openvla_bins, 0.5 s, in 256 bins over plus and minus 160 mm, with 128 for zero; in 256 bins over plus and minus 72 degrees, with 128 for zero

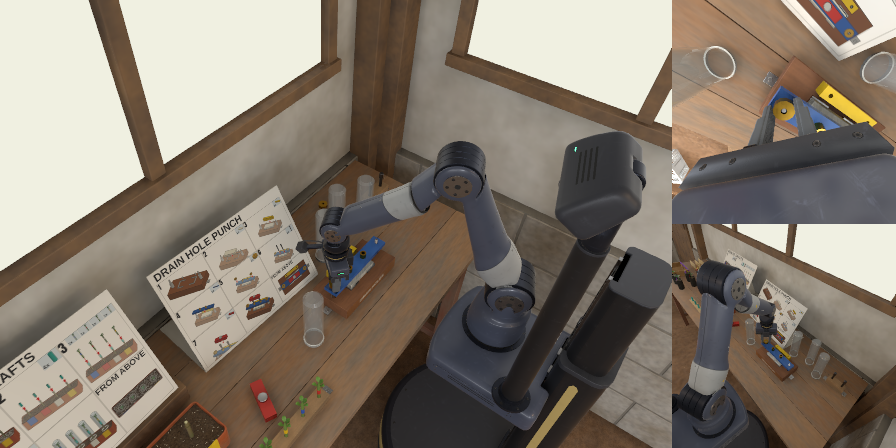R -4 155 1457, -2 68 73, -24 -71 66, 29. Base. Camera 1267, 2 -69 -73

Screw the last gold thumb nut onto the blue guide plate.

128 119 120 128 128 128 93 128 128 128
